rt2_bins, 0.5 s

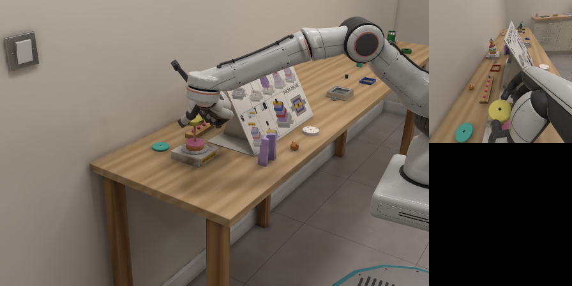R 738 214 126, 61 -17 -78, -26 -97 1, 33, tips 22 29 161, 22 103 162, 9 64 89, -15 61 80, -31 60 72. Base. Camera -20 1462 744, 44 -79 -43, -88 -48 0

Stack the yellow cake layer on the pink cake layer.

0 128 128 92 128 128 128 222 128 128 128 128 128 128 128 128 128 128 128 128 128 128 128 128 128 128
